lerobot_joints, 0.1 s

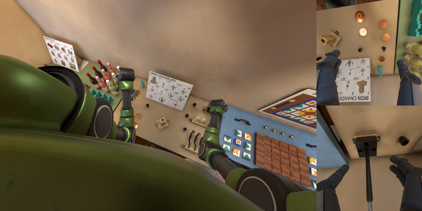R joints 2 12 73 -42 -65 -71, 636 -303 962, 45 2 -89, -1 100 2, 95, tips 0 -57 145, 12 56 146, -12 56 146. L joints 21 -2 126 -31 -99 -135, 402 401 1143, -1 -4 -100, 21 98 -4, 126, tips 0 75 145, 12 -74 147, -12 -74 147. Torso joints 844. Base. Camera 88 23 1828, 39 16 -91, 38 -92 0
{"right_j1.pos": 2.1, "right_j2.pos": 12.2, "right_j3.pos": 73.4, "right_j4.pos": -42.5, "right_j5.pos": -64.9, "right_j6.pos": -71.0, "right_grip.pos": 76, "right_thumb_x.pos": 0.0, "right_thumb_y.pos": -56.9, "right_thumb_z.pos": 145.3, "right_index_x.pos": 11.5, "right_index_y.pos": 55.5, "right_index_z.pos": 146.4, "right_middle_x.pos": -11.5, "right_middle_y.pos": 55.5, "right_middle_z.pos": 146.4, "left_j1.pos": 21.1, "left_j2.pos": -2.0, "left_j3.pos": 125.9, "left_j4.pos": -31.3, "left_j5.pos": -99.4, "left_j6.pos": -135.1, "left_grip.pos": 100, "left_thumb_x.pos": 0.0, "left_thumb_y.pos": 75.2, "left_thumb_z.pos": 145.4, "left_index_x.pos": 11.5, "left_index_y.pos": -74.1, "left_index_z.pos": 146.5, "left_middle_x.pos": -11.5, "left_middle_y.pos": -74.1, "left_middle_z.pos": 146.5, "t1.pos": 844.3, "forward.pos": 0.0, "left.pos": 0.0, "turn_left.pos": 0.0}

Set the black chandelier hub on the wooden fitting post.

{"right_j1.pos": 2.2, "right_j2.pos": 14.1, "right_j3.pos": 63.4, "right_j4.pos": -45.5, "right_j5.pos": -58.9, "right_j6.pos": -64.6, "right_grip.pos": 76, "right_thumb_x.pos": 0.0, "right_thumb_y.pos": -57.1, "right_thumb_z.pos": 145.2, "right_index_x.pos": 11.5, "right_index_y.pos": 55.6, "right_index_z.pos": 146.3, "right_middle_x.pos": -11.5, "right_middle_y.pos": 55.6, "right_middle_z.pos": 146.3, "left_j1.pos": 21.1, "left_j2.pos": -1.9, "left_j3.pos": 125.8, "left_j4.pos": -31.4, "left_j5.pos": -99.4, "left_j6.pos": -135.1, "left_grip.pos": 100, "left_thumb_x.pos": 0.0, "left_thumb_y.pos": 75.2, "left_thumb_z.pos": 145.4, "left_index_x.pos": 11.5, "left_index_y.pos": -74.1, "left_index_z.pos": 146.5, "left_middle_x.pos": -11.5, "left_middle_y.pos": -74.1, "left_middle_z.pos": 146.5, "t1.pos": 844.3, "forward.pos": 0.1, "left.pos": 0.1, "turn_left.pos": 0.0}
